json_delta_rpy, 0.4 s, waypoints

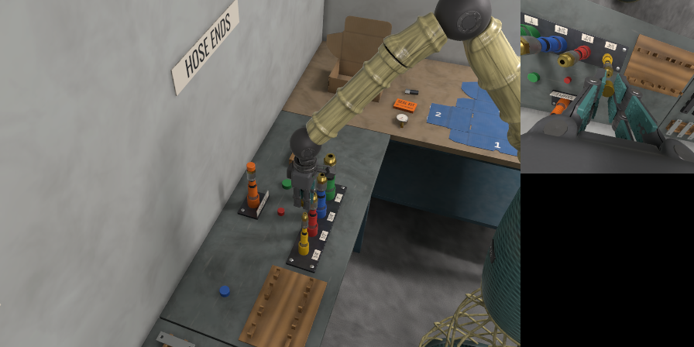R 711 -113 269, 0 1 -100, 14 99 1, 15. Base. Camera 555 838 1388, 20 -66 -72, -97 -25 -4

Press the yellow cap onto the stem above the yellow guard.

{"arm": {"position": {"x": -4.9, "y": 1.8, "z": -26.9}, "grip": 0.00}}
